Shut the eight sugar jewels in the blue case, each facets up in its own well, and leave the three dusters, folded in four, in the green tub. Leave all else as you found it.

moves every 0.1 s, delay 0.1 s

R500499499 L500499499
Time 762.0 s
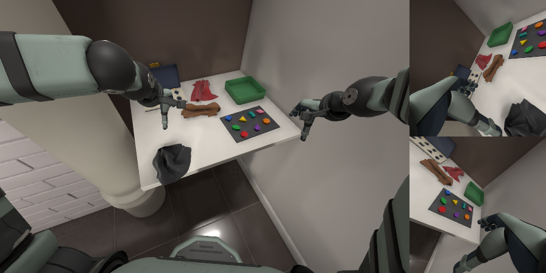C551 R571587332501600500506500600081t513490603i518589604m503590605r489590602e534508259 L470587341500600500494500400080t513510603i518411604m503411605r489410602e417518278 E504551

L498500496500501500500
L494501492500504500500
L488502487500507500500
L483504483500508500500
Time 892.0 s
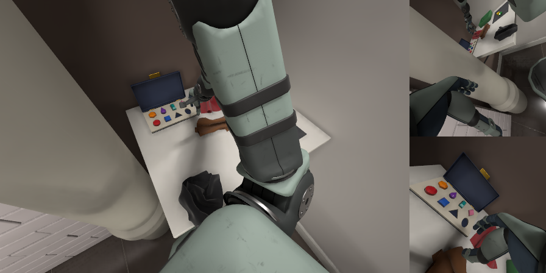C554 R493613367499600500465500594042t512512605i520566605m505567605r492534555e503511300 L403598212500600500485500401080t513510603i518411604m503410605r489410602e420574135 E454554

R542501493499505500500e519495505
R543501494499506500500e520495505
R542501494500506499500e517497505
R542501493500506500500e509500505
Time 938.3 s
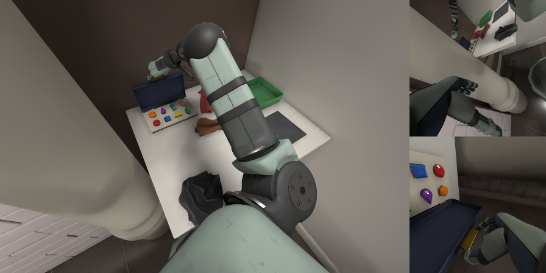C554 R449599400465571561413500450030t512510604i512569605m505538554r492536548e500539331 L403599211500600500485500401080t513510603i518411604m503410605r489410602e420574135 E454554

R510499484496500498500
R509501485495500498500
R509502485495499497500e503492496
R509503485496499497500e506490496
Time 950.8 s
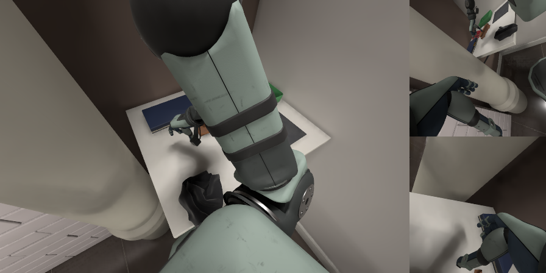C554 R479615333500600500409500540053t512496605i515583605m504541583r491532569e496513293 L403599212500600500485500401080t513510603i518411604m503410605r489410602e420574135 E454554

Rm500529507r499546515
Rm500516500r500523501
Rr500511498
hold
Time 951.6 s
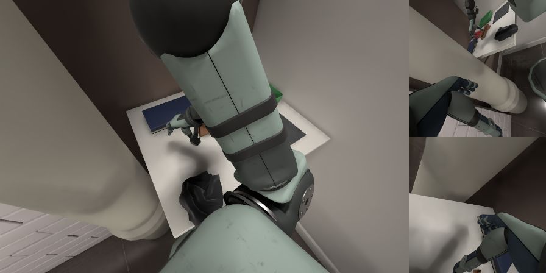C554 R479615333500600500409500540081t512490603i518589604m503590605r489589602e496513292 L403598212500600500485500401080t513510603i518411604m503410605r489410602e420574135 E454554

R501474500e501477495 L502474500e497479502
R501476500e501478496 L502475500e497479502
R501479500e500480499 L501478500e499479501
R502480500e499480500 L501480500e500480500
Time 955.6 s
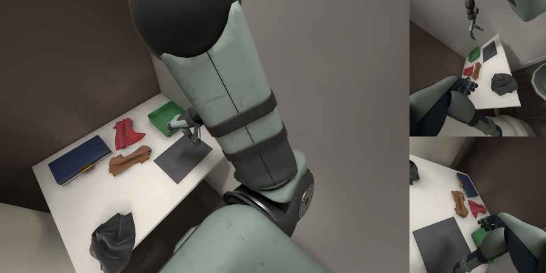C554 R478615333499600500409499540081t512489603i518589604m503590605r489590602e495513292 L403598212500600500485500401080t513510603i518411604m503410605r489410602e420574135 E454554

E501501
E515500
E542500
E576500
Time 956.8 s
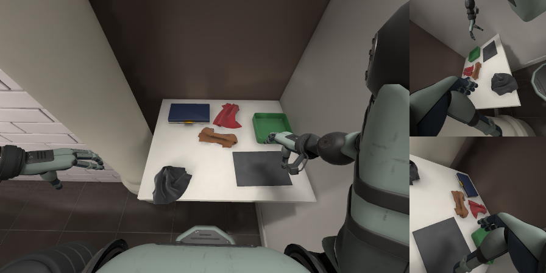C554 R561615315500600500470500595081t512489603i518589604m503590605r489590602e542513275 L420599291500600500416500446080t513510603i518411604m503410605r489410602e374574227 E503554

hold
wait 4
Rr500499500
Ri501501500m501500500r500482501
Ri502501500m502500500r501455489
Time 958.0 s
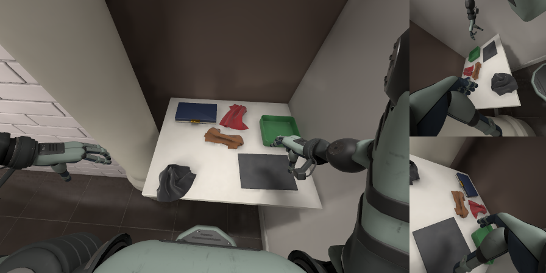C554 R563615313500600500473500596081t512489603i520589604m505590605r491534569e543513274 L422599293500600500414500449080t513510603i518411604m503410605r489410602e373574232 E505554

Rr500500495
Rt500502501i500498501m500498500
R498501499500498500500t500505501i500495501m500495500
R495502499500495500500t500508501i500492501m500492500
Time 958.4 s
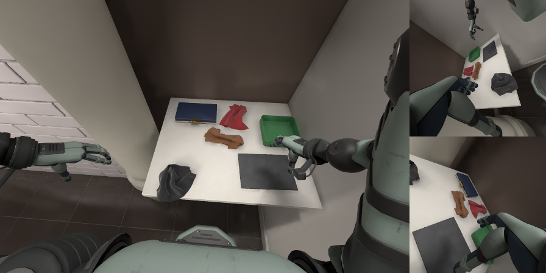C554 R563615313500600500473500596081t512490603i520589604m505589605r492534556e543513274 L422599293500600500414500448080t513510603i518411604m503410605r489410602e373574232 E505554

R491504499500492500500t500509501i500491500m500490500
R488505499500489500500t500510500i501493499m500489500
R484507499500487500500t500511500m500489500
R481508499501485501500t500510500i500495499m500489500
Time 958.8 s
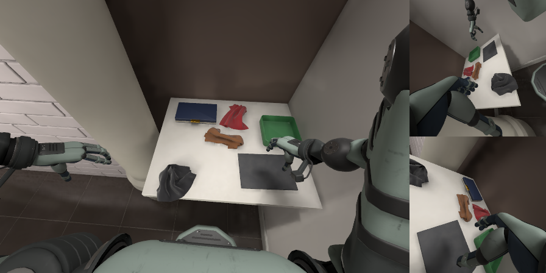C554 R559617313500600500462500592064t513501605i520576606m505578605r491534555e544513275 L422599293500600500414500448080t513510603i518411604m503410605r489410602e373574232 E505554

R481508498501483501500t500510500i500493500m500489500
R481508498500483500500t500511500i500491500e505504506
R480509499500483500500t500503500i500490500m500495500e506502505
R479509499500484500500t500503500i500495500m500496500e504504506
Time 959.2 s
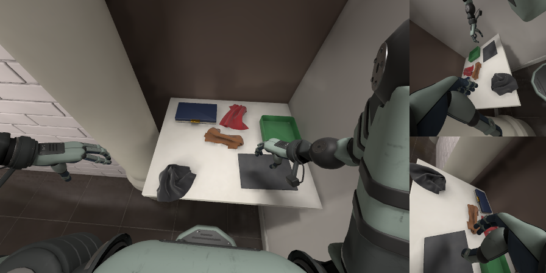C554 R550621313500600500441500580040t512514605i520569606m505564605r491534555e546515278 L422599293500600500414500449080t513510603i518411604m503410605r489410602e373574231 E505554

R481508499500484500500t500503500i500495500e499507508
R481508499500484500500t500507499i500497499m500497499e497508509
R480508499500483500500t500501500i500498500m501500500e501507508
R480508499500483501500t500499500e505505506
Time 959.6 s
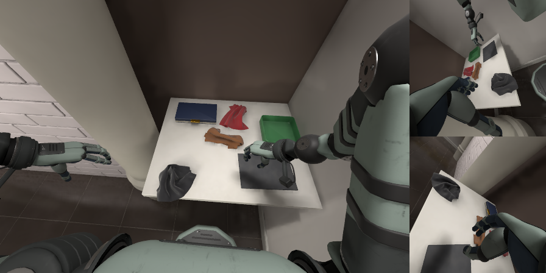C554 R541625313500600500422500563030t513518605i520561605m505560605r491534555e546518281 L422599293500600500414500449080t513510603i518411604m503410605r489410602e373574231 E505554

R481508499500484501500t500499500m500501500e502507507
R481508498500484500500e496508508
R480508498500484500500e497507508
R480509499500483500500e502508508
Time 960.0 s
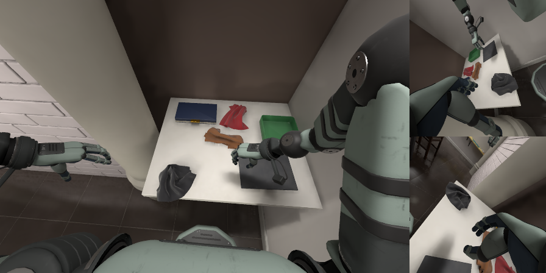C554 R532628313500600500409500541030t512518604i520561605m505561605r491534555e546521284 L422598293500600500414500449080t513510603i518411604m503410605r489410602e373574231 E505554

R481508499501483500500e500509508
R481508499500484501500e499509508
R480508499500484500500e500509508
R480508499500484500500e497510508
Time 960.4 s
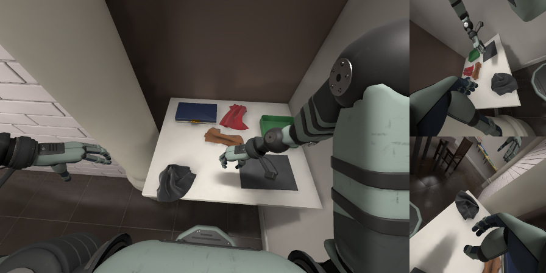C554 R523633313500600500401500517030t513518604i520561605m505561605r491534555e546524287 L422599293500600500414500448080t513510603i518411604m503410605r489410602e374574231 E505554

R481508499501484500500e496511509
R480509499500483500500e498512509
R480509499500483501500e495514510
R481511499500484501500e494515510
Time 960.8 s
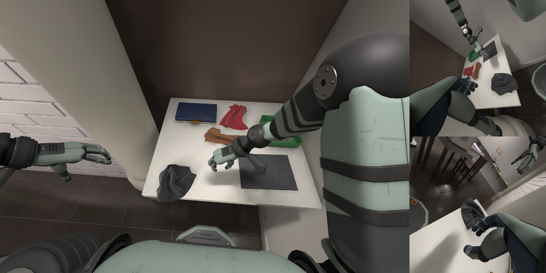C554 R514637313500600500400500491030t513518604i520561605m505561605r491534555e545529291 L422598293500600500414500448080t513510603i518411604m503410605r489410602e374574231 E505554

R480512499500484500500e496516511
R480513499501484500500e497517511
R480515499501483500500e496520511
R481516499500484500500e494522511
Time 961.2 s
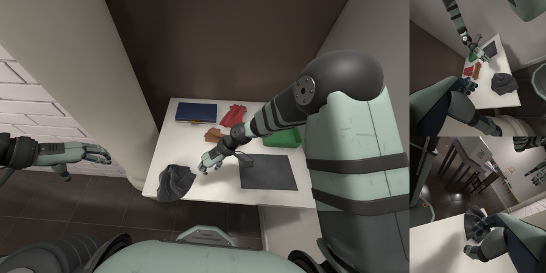C554 R505642313500600500406500467030t513518604i520561605m505561605r491534555e543535295 L422599293500600500414500448080t513510603i518411604m503410605r489410602e374574231 E505554

R480516499500484500500e493523511
R480516499500483500500e492524510
R480516499500483501500e489525508
R481515500501485501500e489525507
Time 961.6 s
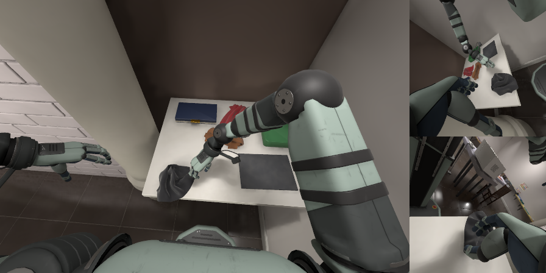C554 R495650313500600499417500444030t513518604i520561605m505561605r491534555e540545300 L422599293500600500414500448080t513510603i518411604m503410605r489410602e374574231 E505554

R482513499501486500500e492521505
R486511499500488500500e492520504
R490508499500491500500e491517503
R493505499501494500500e495511502
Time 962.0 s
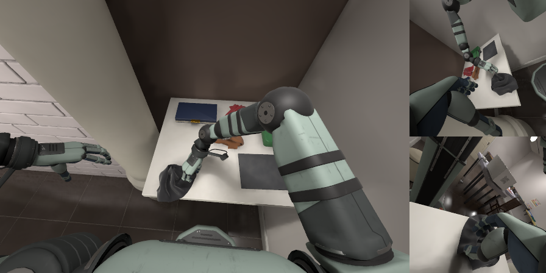C554 R488656313500600500431500427030t513518604i520561605m505561605r491534555e536555302 L422599293500600500414500449080t513510603i518411604m503410605r489410602e374574231 E505554

R497502498e497505501
R500500499
hold
hold
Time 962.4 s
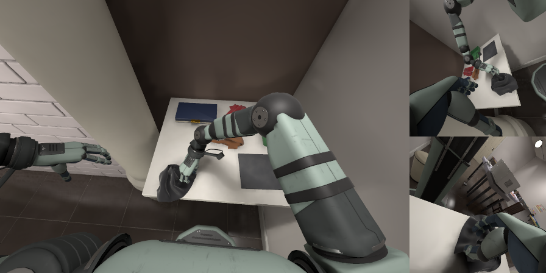C554 R485657313500600500435500424030t513518604i520561605m505561605r491534555e535557303 L422599293500600500414500449080t513510603i518411604m503410605r489410602e374574231 E505554

hold
R500503497
R499507496
R498508496e501510503
R499508496
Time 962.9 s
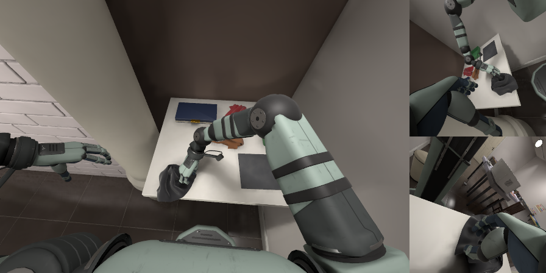C554 R485659313500600500435501424030t513518604i520561605m505561605r491534555e534558303 L422599293500600500414500448080t513510603i518411604m503410605r489410602e374574231 E505554

R500508497
R501508498
R501505499
hold
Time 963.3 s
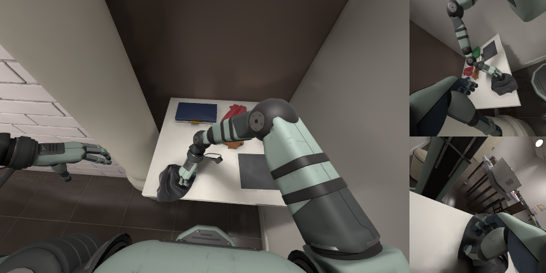C554 R484663312500600500435500424030t513518604i520561605m505561605r491534555e534562303 L422599293500600500414500448080t513510603i518411604m503410605r489410602e374574231 E505554

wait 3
R501500499
R501501499
hold
R501501499
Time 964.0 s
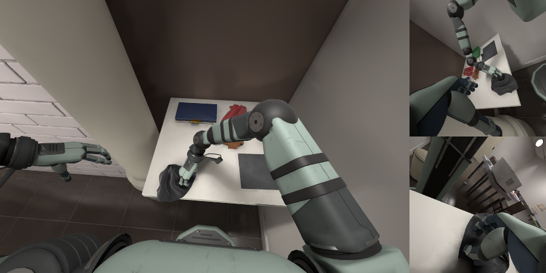C554 R484664312500600500435500424030t513518604i520561605m505561605r491534555e534562303 L422599293500600500414500449080t513510603i518411604m503410605r489410602e374574231 E505554

R501501499
R500501498
R500501498
R501501499
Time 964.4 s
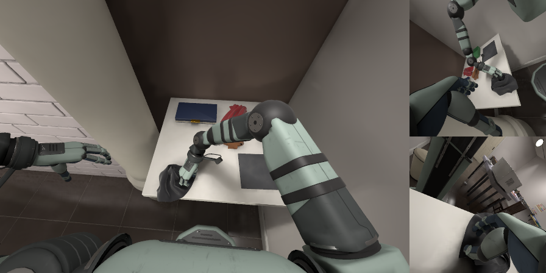C554 R484664312500600500435500424030t513518604i520561605m505561605r491534555e534563303 L422599293500600500414500448080t513510603i518411604m503410605r489410602e374574231 E505554

R501501499
R501501499
hold
hold
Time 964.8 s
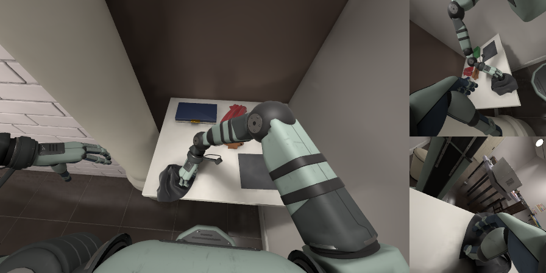C554 R484665312500600500435500424030t513518604i520561605m505561605r491534555e534563304 L422599293500600500414500448080t513510603i518411604m503410605r489410602e374574231 E505554

hold
Rt500503500i500496500m500497500
R501500499t500505500i500494500m500496500
R501501499i500494500m500496500
Rt500504500i500494500m500496500
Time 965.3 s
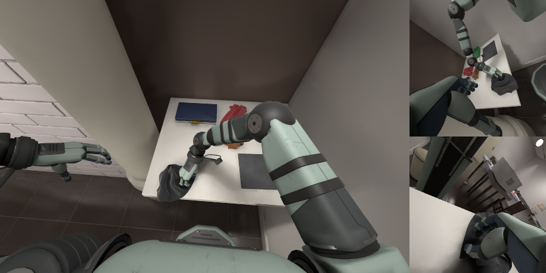C554 R484665312500600500435500424023t513522604i520556606m505558605r491534555e534564304 L422599293500600500414500449080t513510603i518411604m503410605r489410602e374574231 E505554

R501501499t500504500i500494500m500496500
Ri500494500m500496500
R501501499t500504500i500494499m500496500
R501501499t500504500i500494499m500496500
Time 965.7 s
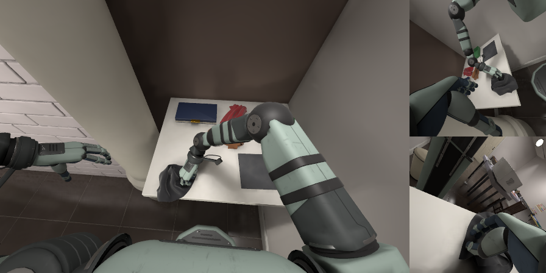C554 R484666312500600500435500424013t513526604i520549606m505553605r491534555e534564304 L422599293500600500414500449080t513510603i518411604m503410605r489410602e374574231 E505554

R501501499t500504500i500495500m500496500
Rt500504500i500496500m500496500
Rt500504500i500495500m500495500
Rt500505500i500495499m500495500
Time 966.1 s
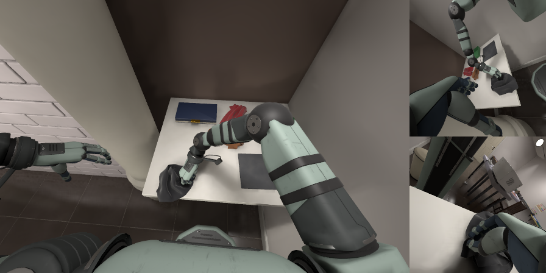C554 R484666312500600500435500424003t513530605i520543605m505548605r491534555e534564304 L422599293500600500414500449080t513510603i518411604m503410605r489410602e374574231 E505554

Rt500505500i499495499m500495500
Rt500506500m500495500
Rt500507500m500495500
Rt500502499m500495500
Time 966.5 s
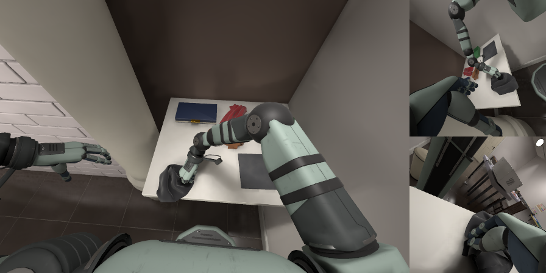C554 R484666312500600500435501424000t512533606i521541605m505542606r491534555e534564304 L422599293500600500414500448080t513510603i518411604m503410605r489410602e374574231 E505554

Rt502516494i497492497m499494497r500500499
R500501499t504530487i495487494m498488492r500500497
Rt506538481i493484492m498485490
Rr500500498
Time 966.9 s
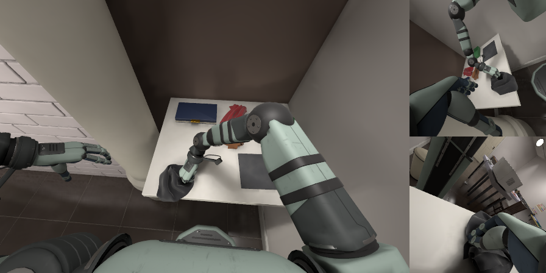C554 R484666312500600500435501424000t513539604i519536604m505539605r491534554e534564304 L422599293500600500414500448080t513510603i518411604m503410605r489410602e374574231 E505554

Rr500500498
Ri494488493r500500498
R501501499r500500498
Rr500500498
Rr500501498
Rr500501498
Rr500501498
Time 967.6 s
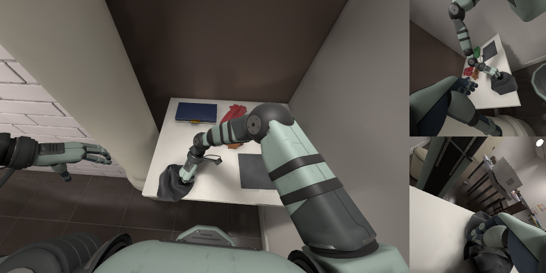C554 R484666312500600500435500424000t513541604i520537604m505539605r491535549e534565304 L422599293500600500414500449080t513510603i518411604m503410605r489410602e374574231 E505554

hold
Rr500501499
Rr500501499
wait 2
R502496499
R503493499
R503491499e507496502
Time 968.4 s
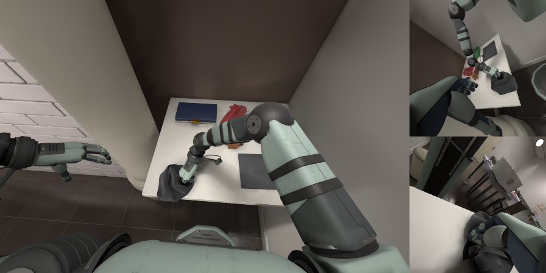C554 R484665312500600500435500424000t513541604i520537604m505539605r491536547e534564304 L422599293500600500414500448080t513510603i518411604m503410605r489410602e374574231 E505554

R503490498
R503490498
R503490498
R503490499t500496500i500505501m500502500r500499502
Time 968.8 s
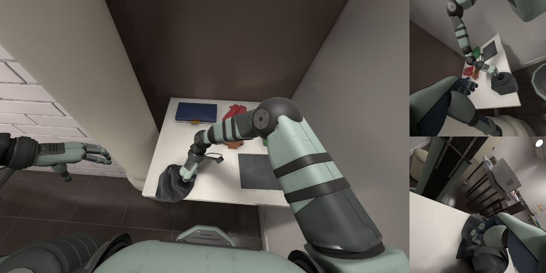C554 R485662312500600500435500424000t513541604i520537604m505539605r491536547e536561304 L422599293500600500414500449080t513510603i518411604m503410605r489410602e374574231 E505554

R502491499r500498505
R502491499i500504501m500502500r500498506
R503491499t502513494i498495498m499492495r500501500
R502494499t502513494r500500498
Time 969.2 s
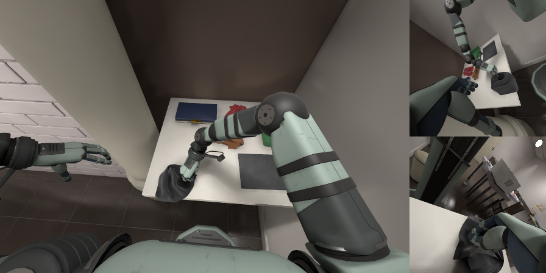C554 R486658312500600500435500424000t512540603i520540604m505542606r491534551e537557303 L422599293500600500414500448080t513510603i518411604m503410605r489410602e374574231 E505554

Rt500504498i500499500m500497498r500500498
Rt500499500i501502501m501499500r500501498
Ri501502501r500501499
Rt499499500i501502501m500499500
Rt499493501i502507502m500505501r500499502
Rt499481502i503517503m500514502r500499504
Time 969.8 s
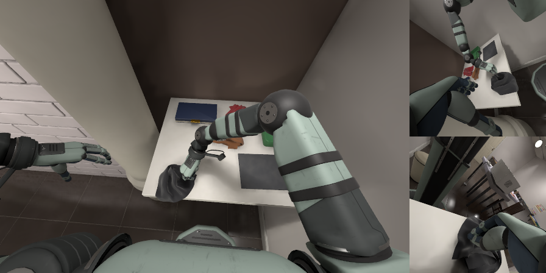C554 R486656312500600500435500424000t512540603i520540605m504542605r491536548e538556303 L422599293500600500414500448080t513510603i518411604m503410605r489410602e374574231 E505554

Rt499477501i502523501m499522501r500498506
Rt500479500i501520500m500516500r500499505
Ri499512498m501510499
hold
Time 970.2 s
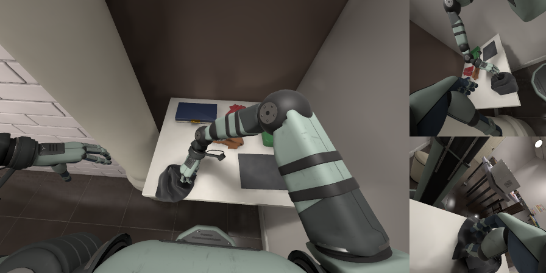C554 R486656312500600500435500424029t511519604i523560607m504561607r491533554e538556303 L422599293500600500414500449080t513510603i518411604m503410605r489410602e374574231 E505554

Ri498502499
Rt501500500i499500499
hold
Rt501501501i499499500m501500499
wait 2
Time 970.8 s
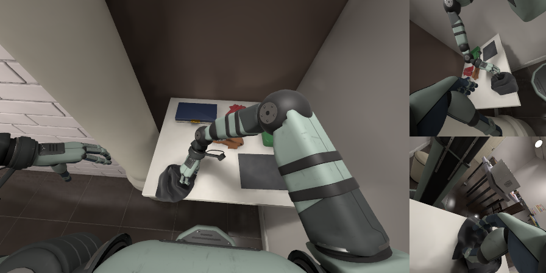C554 R486656312500600500435500424038t512514604i520565605m505565605r491534555e538556303 L422599293500600500414500449080t513510603i518411604m503410605r489410602e374574231 E505554

R500502498499500501500
R498505498
R498507499499500501500
R498507499499500501500
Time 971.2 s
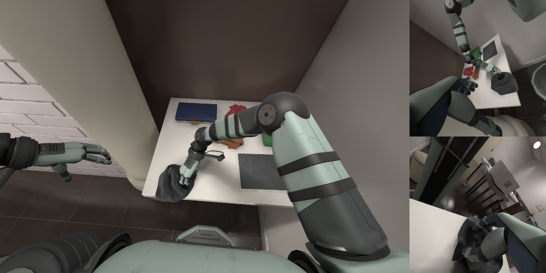C554 R486658311499600499435499424038t512514605i520564606m506565605r491534555e538558303 L422599293500600500414500448080t513510603i518411604m503410605r489410602e374574231 E505554

R498507498499500501500
R498506498499500501500
R499507498
R500507499
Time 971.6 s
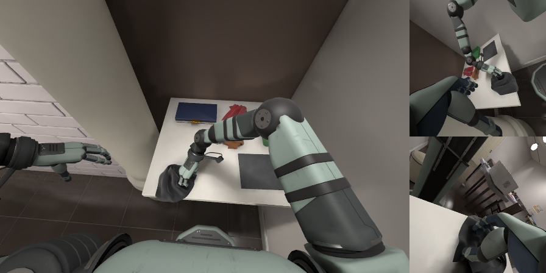C554 R484661311498600497435497424038t512514605i520564606m506565605r491534555e537562304 L422599293500600500414500449080t513510603i518411604m503410605r489410602e374574231 E505554

R501507499
R501507499
R501504499
hold
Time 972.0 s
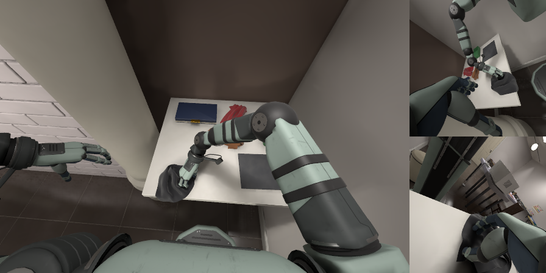C554 R484665311498600497435497424038t512514605i520564606m506565605r491534555e536565304 L422599293500600500414500448080t513510603i518411604m503410605r489410602e374574231 E505554

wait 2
R501500499
R501501499
R501502499
R501502499
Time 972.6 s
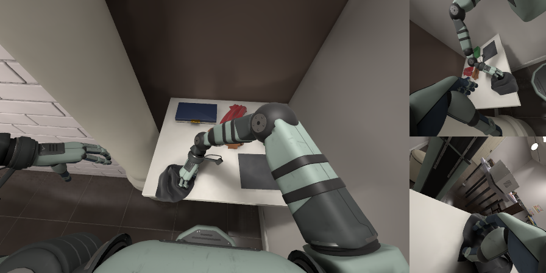C554 R484665311498600497435497424038t512514605i520564606m506565605r491534555e536565304 L422599293500600500414500448080t513510603i518411604m503410605r489410602e374574231 E505554

R501502499
R501502499
R501499499
hold
hold
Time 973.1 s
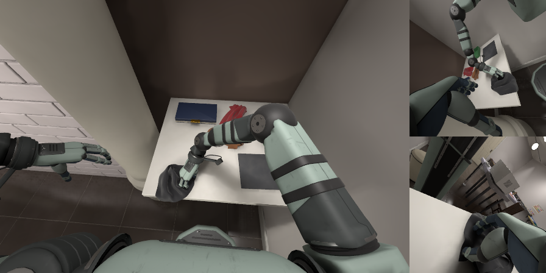C554 R484666311498600497435497424038t512514605i520564606m506565605r491534555e536566305 L422599293500600500414500449080t513510603i518411604m503410605r489410602e374574231 E505554

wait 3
R501500499
R501501499
R501501499
R501502499
hold
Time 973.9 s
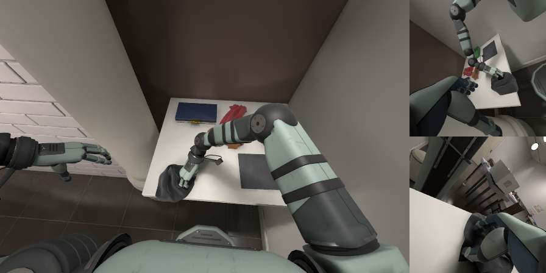C554 R484666311498600497435497424038t513514605i520564606m506565605r491534555e536566305 L422599293500600500414500449080t513510603i518411604m503410605r489410602e374574231 E505554

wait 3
R501501498t500503500i500496500m500497500
Rt500505500i500494500m500495500
Ri500494500
Rt500505500i500494500m500495500
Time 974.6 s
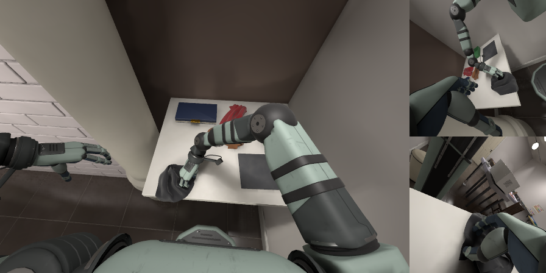C554 R484666311498600498435497424031t513517605i520560606m506562605r491534555e536566305 L422599293500600500414500448080t513510603i518411604m503410605r489410602e374574231 E505554

Rt500505500i500494500m500495500
Rt500505500i500494500m500495500
Rt500505500i500494500m500495500
Rt500505500i500494500m500495500
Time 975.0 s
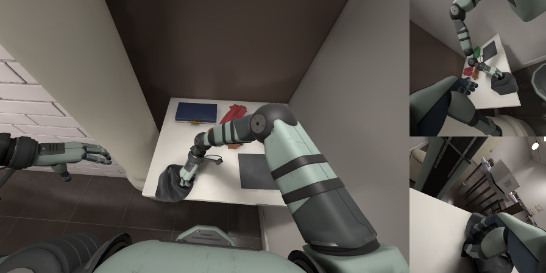C554 R484666311498600498435497424020t512521605i520553606m506556605r491534555e536566305 L422599293500600500414500449080t513510603i518411604m503410605r489410602e374574231 E505554

Rt500505500i500494500m500495500
Rt500506500i500493500m500495500
Rt500506500i500493499m500495500
Rt500506500i500492498m500495500
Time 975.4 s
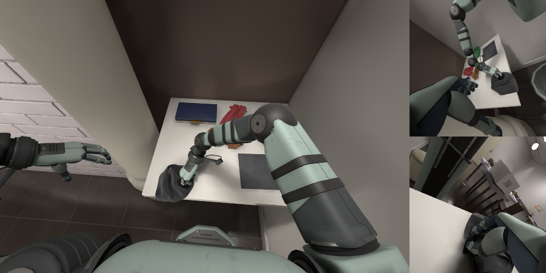C554 R484666311498600497435497424007t512527605i520545606m506549605r491534555e536566305 L422599293500600500414500448080t513510603i518411604m503410605r489410602e374574231 E505554

R500502499t500506500m500495500
Rt500506500m500495500
R501501498t500504500m500494500
Rt500501499m499493499
